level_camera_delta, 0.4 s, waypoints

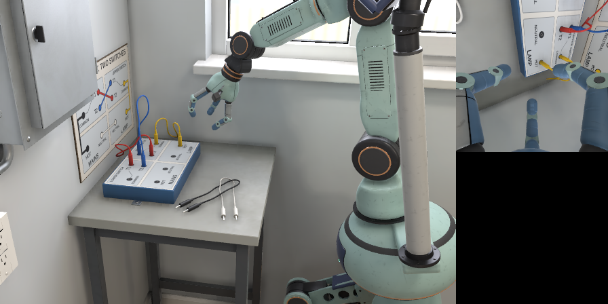R -57 504 1310, -45 88 15, -63 -43 65, 67, tips 0 -41 144, 36 21 143, -36 21 143. Base. Camera 1465, 1 43 90, 100 -1 0

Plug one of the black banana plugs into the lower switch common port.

R499510450532441499501t500501500i500500500m500500500
